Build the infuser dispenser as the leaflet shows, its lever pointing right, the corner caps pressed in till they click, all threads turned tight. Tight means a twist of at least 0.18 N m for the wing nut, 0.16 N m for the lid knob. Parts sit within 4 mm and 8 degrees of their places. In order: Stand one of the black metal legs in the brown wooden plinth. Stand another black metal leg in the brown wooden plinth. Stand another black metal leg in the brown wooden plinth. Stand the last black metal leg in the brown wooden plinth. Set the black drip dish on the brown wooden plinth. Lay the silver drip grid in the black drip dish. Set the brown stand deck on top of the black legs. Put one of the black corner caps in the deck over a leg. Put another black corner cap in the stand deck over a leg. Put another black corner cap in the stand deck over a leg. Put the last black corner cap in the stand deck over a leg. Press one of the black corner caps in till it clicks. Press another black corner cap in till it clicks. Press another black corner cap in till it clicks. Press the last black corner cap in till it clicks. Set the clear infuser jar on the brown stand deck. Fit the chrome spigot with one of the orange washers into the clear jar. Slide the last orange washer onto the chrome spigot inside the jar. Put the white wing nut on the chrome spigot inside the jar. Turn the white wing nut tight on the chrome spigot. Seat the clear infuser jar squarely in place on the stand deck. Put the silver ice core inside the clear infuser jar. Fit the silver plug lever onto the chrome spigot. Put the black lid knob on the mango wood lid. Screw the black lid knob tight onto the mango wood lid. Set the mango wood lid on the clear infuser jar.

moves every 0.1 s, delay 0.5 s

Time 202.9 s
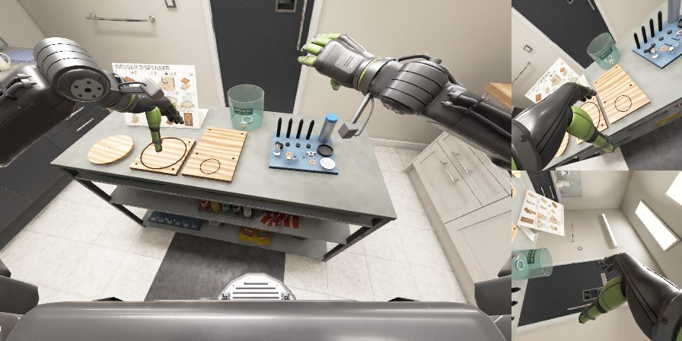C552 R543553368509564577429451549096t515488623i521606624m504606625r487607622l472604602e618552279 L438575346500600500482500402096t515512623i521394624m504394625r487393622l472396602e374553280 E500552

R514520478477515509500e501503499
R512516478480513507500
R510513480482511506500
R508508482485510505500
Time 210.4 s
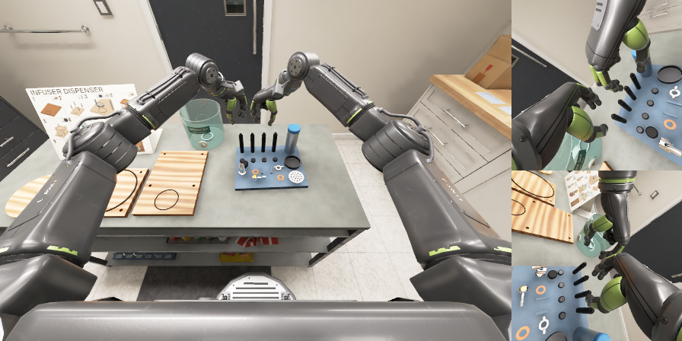C552 R505595386500600500416500554040t515519624i524574625m506574625r490540566l479539560e567560314 L480595393500600500446500416039t515480624i524426625m507426625r490460566l479461560e420560314 E500552

R501514508500505500500 L501513501
R502530518500510500500 L502526503
R503538521500512500500 L503533504500501500500
R502533519501511500500 L502530504
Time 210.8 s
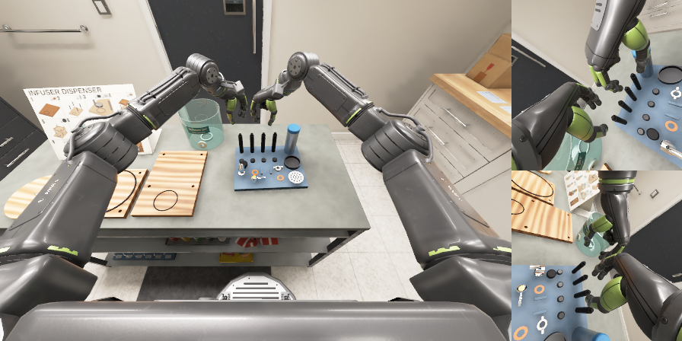C552 R505595386500600500416500554040t515519624i524574625m506574625r490540566l479539560e566560313 L480595392500600500446500416039t515480624i524426625m507426625r490460566l479461560e420560313 E500552

R502520511501507500500 L502518501
R501506502
L500498498
hold
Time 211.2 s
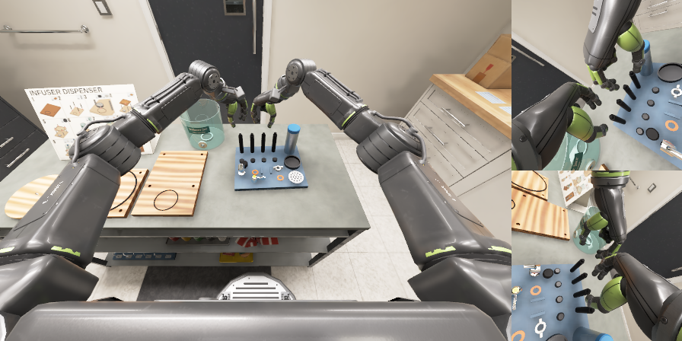C552 R505603391500600500422500562040t515519624i524574625m506574625r490540566l479539560e562564314 L480603394500600499446500416039t515480624i524426625m507426625r490460566l479461560e422565313 E500552

hold
hold
R500512499 L501513499
R500525500 L501526499
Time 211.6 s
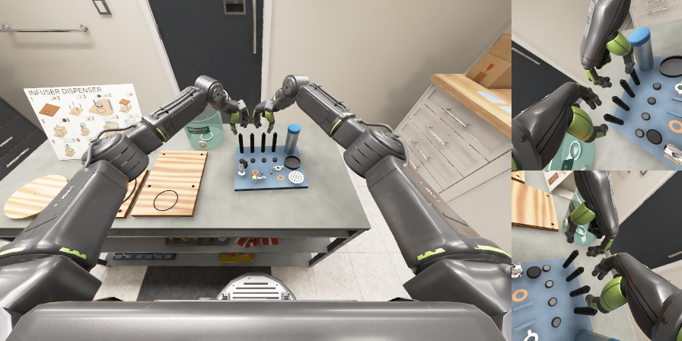C552 R506611396500600500427500568040t515519624i524574625m506574625r490540566l479539560e559566313 L481609394500600500445500417039t515480624i524426625m507426625r490460566l479461560e423567312 E500552

R501531499499500500500 L501532499
R500528499 L501528499501500500500
R500523498 L500523498
R500517497 L500517498
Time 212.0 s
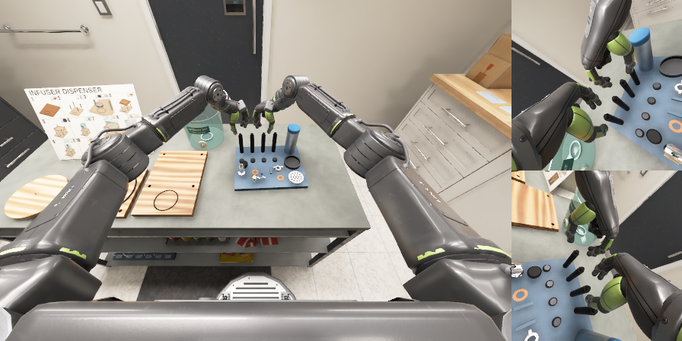C552 R506611396500600500427500568040t515519624i524574625m506574625r490540566l479539560e559567313 L481610395500600500445500416039t515480624i524426625m507426625r490460566l479461560e423568312 E500552

R501508497 L500508498
L500502498
hold
hold
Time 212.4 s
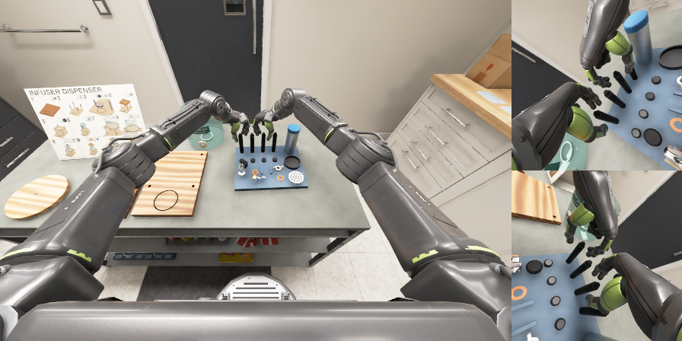C552 R506625396500600499427501568040t515519624i524574625m506574625r490540566l479539560e555572312 L481623395500600500445500416039t515480624i524426625m507426625r490460566l479461560e425574311 E500552

hold
hold
hold
R501498497
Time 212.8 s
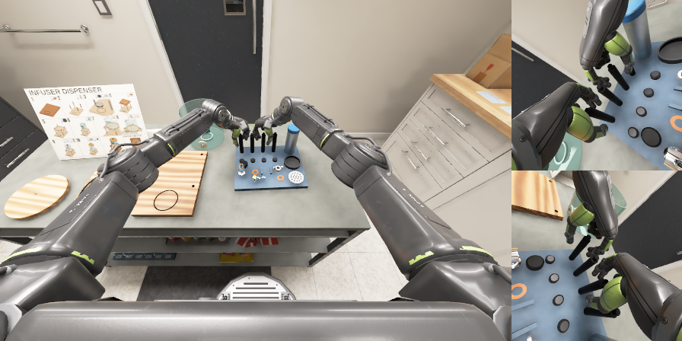C552 R506628396500600499427500568040t515519624i524574625m506574625r490540566l479539560e554573312 L481627395500600500445500416039t515480624i524426625m507426625r490460566l479461560e425575311 E500552

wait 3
Rt500505500i500495500m500495500 Lt500495500i500505500m500505500
hold
Ri500495500 Li500505500
Rt500504500i500495500m500495500 Lt500496500i500505500m500505500
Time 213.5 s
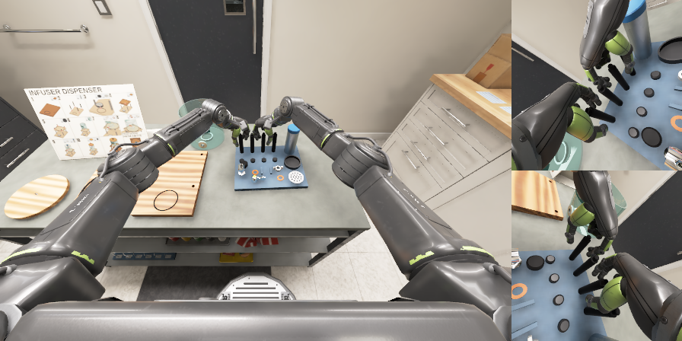C552 R506628396500600499427500568040t515519624i524574625m506574625r490540566l479539560e555573312 L481627395500600500445500416039t515480624i524426625m507426625r490460566l479461560e425575311 E500552

Ri500495500 Li500505500m500505500
Rt500503500i500495500m500495500 Lt500497500i500505500m500505500
Rt500504500i500495500m500495500 Lt500496500i500505500m500505500
Ri500495500m500495500 Li500505500m500505500
Rt500504500i500495500m500495500 Lt500496500i500505500m500505500
